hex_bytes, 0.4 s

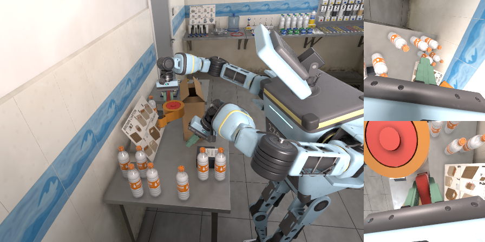R -111 618 1093, 0 97 -25, -100 -1 -3, 22. L -12 631 761, -61 79 7, -79 -61 10, 0. Base. Camera 1044, -4 56 83, 100 7 0

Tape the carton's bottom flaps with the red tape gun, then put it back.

8047FB800806807801FE4800800800800800800FFA8596F4722
